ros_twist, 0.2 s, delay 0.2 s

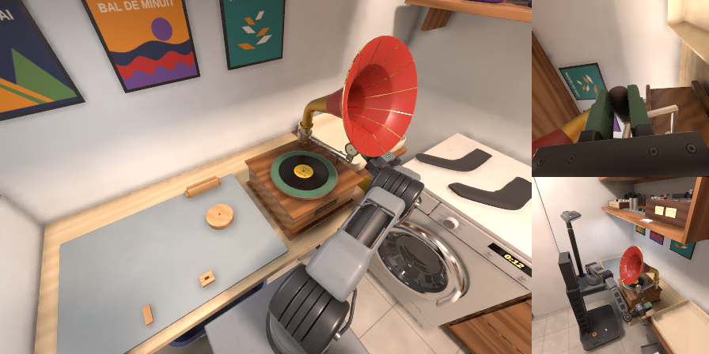R 384 -572 167, 98 -2 18, 18 3 -98, 21. Base. Camera 9 124 714, 59 -36 -72, -52 -85 0

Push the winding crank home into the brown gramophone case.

twist: {linear: {x: 0.000, y: 0.014, z: 0.001}, angular: {x: 0.00, y: 0.00, z: 0.00}}
gripper: {position: 0.000}
cmd_vel: {linear: {x: 0.000, y: 0.000}, angular: {z: 0.00}}
